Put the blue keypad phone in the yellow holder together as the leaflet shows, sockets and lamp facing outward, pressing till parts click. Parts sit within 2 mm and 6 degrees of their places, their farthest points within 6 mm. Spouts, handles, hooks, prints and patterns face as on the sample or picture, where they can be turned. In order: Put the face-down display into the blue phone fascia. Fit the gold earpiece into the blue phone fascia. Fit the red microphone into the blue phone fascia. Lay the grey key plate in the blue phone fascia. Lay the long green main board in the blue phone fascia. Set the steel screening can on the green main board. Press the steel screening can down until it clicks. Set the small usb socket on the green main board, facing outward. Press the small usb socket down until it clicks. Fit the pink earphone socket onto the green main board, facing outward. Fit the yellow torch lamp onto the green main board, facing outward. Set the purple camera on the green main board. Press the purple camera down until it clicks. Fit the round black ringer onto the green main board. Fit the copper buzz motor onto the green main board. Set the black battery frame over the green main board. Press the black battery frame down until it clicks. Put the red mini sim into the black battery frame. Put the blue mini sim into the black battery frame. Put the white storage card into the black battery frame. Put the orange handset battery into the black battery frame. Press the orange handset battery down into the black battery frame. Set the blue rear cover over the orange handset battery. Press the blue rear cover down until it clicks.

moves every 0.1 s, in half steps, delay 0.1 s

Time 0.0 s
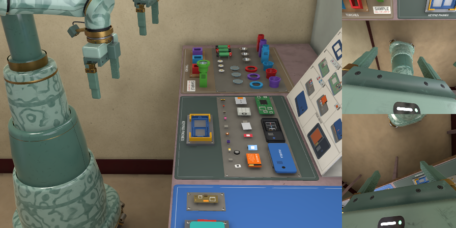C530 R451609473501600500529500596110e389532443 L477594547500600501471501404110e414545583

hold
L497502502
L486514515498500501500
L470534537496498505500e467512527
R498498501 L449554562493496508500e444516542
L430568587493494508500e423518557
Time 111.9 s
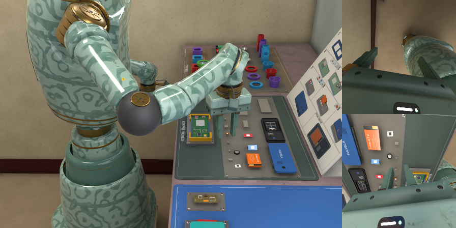C530 R533646464500600499400500495028e478597418 L466718617499600500496500400110e399633620

R525516484499586498500
R519518486499582498500
R513520491500572500500
R506518495500560500500
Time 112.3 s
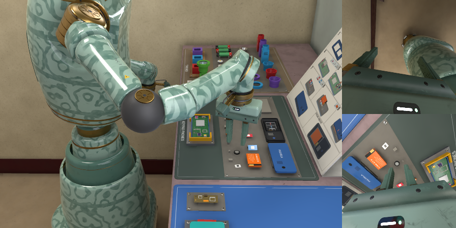C530 R537649461500600499412500548028e479596419 L465718617499600500496500400110e399633620

R502514499500542500500
R498508501499526498500
R498504501
R498502501500502500500
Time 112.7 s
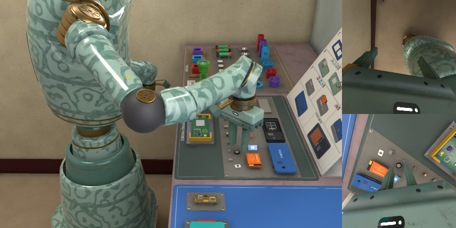C530 R538652460500600499433501574028e479597419 L465718617499600500496500400110e399633620

R500500500
hold
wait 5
R500506500
R500512500
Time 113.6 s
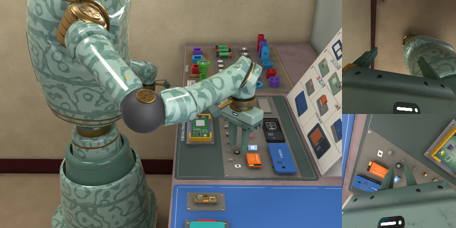C530 R538652460500600499433501575028e479597419 L465718617499600500496500400110e399633620

R500518500
R499518498
R499514498
R500506500
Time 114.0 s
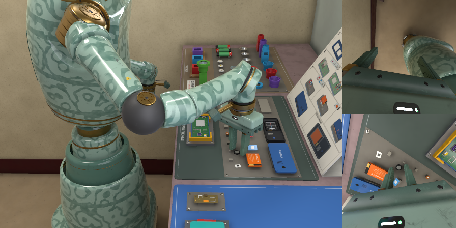C530 R538655460500600499433500575028e479598419 L465718617499600500496500400110e399633620

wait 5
R498500501
R498498501
hold
R500498500
R500498500
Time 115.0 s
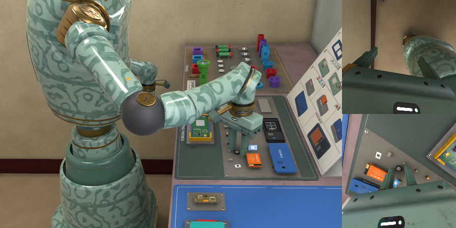C530 R538656460500600499433501575028e479598419 L465718617499600500496500400110e399633620

R500498500500500500486
hold
hold
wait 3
R500494500
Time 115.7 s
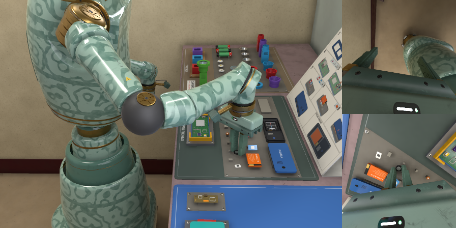C530 R538656460500600499433501575016e479598419 L465718617499600500496500400110e399633620

R498488501
R497476502500490500500
R489466508500476500500
R470462527500466500500
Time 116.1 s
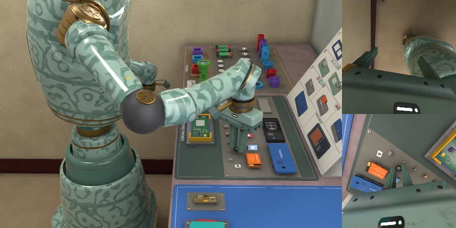C530 R538651461500600499428501569016e479597419 L466718617499600500496500400110e399633620

R447462546500458500500
R431472558501454502500
R423484567501450502500e497506502
R423496567501450502500e500516507
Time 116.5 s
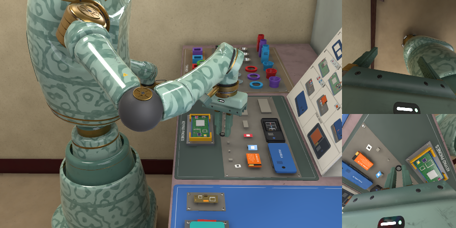C530 R525646472500600499410501543016e478595417 L465718617499600500496500400110e399633620

R429504562501452502500
R441514551500458503500
R457520539501464502500
R474524522501474502500
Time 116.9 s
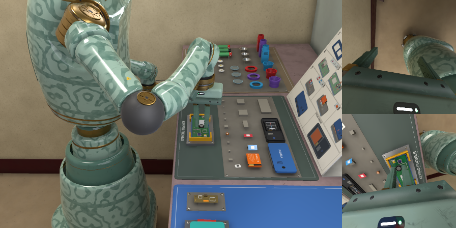C530 R513648483500600499401500513016e479599420 L466718617499600500496500400110e399633620

R489522508500484500500
R497514502
hold
hold
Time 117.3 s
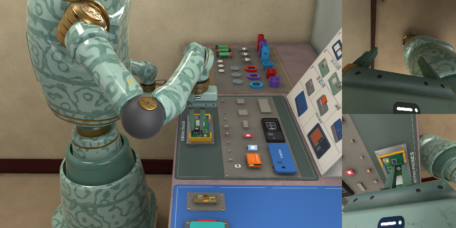C530 R511651484500600499400500506016e478601420 L465718617499600500496500400110e399633620

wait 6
R502502499
R503504500500498500500
R501506502
R500508500
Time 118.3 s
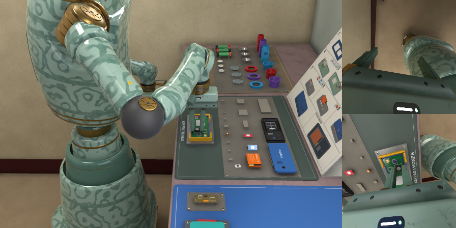C530 R512652484500600499400500506016e478602421 L465718617499600500496500400110e399633620

hold
hold
hold
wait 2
R498500501500500500504
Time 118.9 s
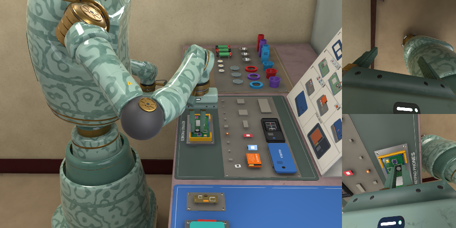C530 R512653484500600499400500506016e478602421 L465718617499600500496500400110e399633620

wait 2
R500500500
R500498500
R500494500
R500486500500488500500
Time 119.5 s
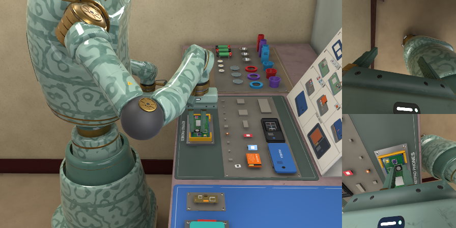C530 R512652484500600499400500506020e478602421 L465718617499600500496500400110e399633620

R502476499500466500500
R513472498501442502500
R534470495501424502500
R554476492500412500500e517506517
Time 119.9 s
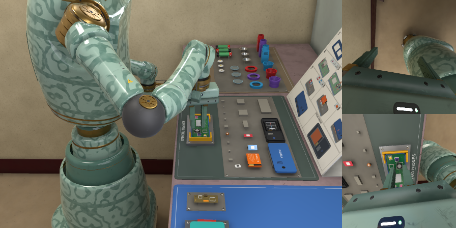C530 R513648484500600499401500483020e479600421 L465718617499600500496500400110e399633620

R569486489500402500500e521518525
R569500489500402500500e519526529
R566510489500400500500e514530529
R551518492502408499500e507534530
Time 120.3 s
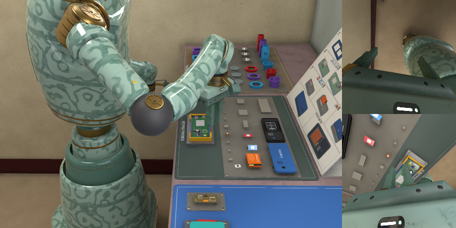C530 R527646482500600499440499420020e484605427 L466718617499600500496500400110e399633620

R534526495502418499500e499536526
R518526497500436500500e494532519
R506522498500460500500e494524512
R502514499499480498500
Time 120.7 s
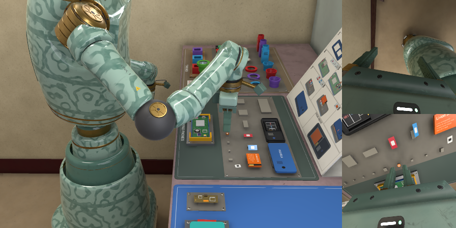C530 R533650481499600499486499401020e484610430 L465718617499600500496500400110e400633620

hold
hold
hold
hold
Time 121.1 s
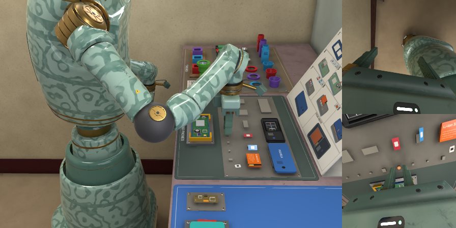C530 R534652480500600499494499400020e483612431 L465718617499600500496500400110e400633620

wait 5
R500504500
R497508500
R497510500
R499508498
